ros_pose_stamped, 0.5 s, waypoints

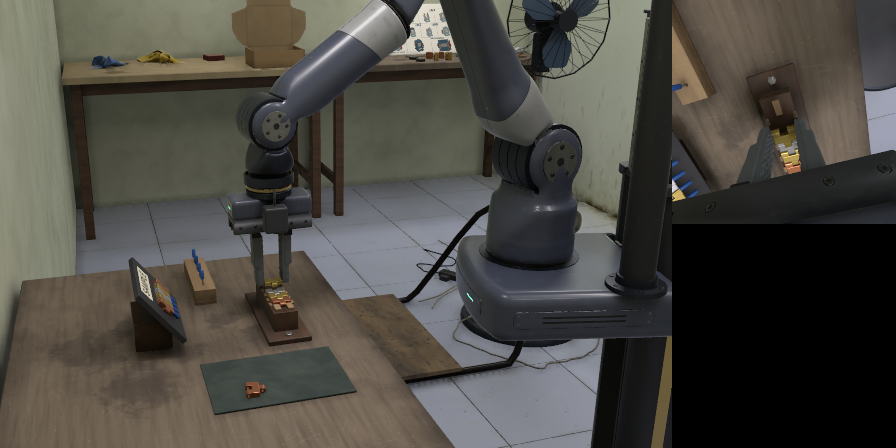R 488 170 59, 0 -1 -100, -97 -24 1, 26. Camera 454 1231 490, -5 -95 -32, -100 6 0
pose: {position: {x: 0.4879, y: 0.1697, z: 0.0589}, orientation: {x: 0.789, y: -0.615, z: 0.000, w: 0.004}}
gripper: {position: 0.0256}

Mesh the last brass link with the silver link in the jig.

pose: {position: {x: 0.4883, y: 0.1701, z: 0.0537}, orientation: {x: 0.789, y: -0.615, z: 0.000, w: 0.004}}
gripper: {position: 0.0179}
